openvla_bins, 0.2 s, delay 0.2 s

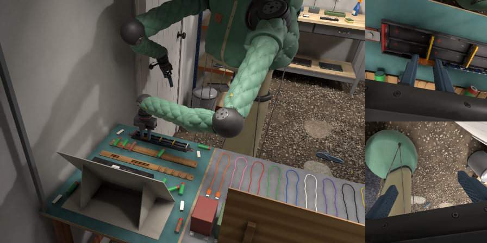R -94 -270 2002, 19 71 68, -36 -59 72, 110. L -193 81 1586, -6 82 57, 95 22 -23, 28. Base. Camera 1004, 6 -82 -57

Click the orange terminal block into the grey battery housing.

128 128 128 128 128 128 255 128 128 128 128 128 128 97 128 128 128
